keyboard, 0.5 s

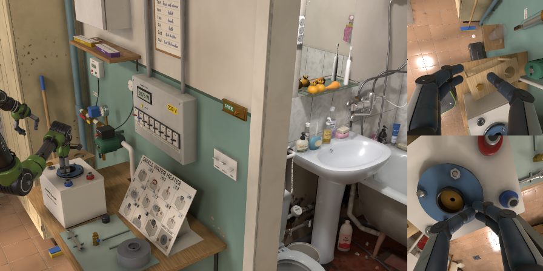R -618 971 1812, 0 100 -2, 30 -2 -96, 0, tips 0 -8 145, 12 4 145, -12 7 146. L -867 886 2090, 11 94 33, 91 -22 35, 42, tips 0 30 146, 12 -28 146, -12 -29 147. Base. Camera 1207, 0 40 92, 100 -1 0

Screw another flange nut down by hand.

R> a1 r3 q10 z13 thumb 0 -12 3 index 0 12 2 middle 0 10 2
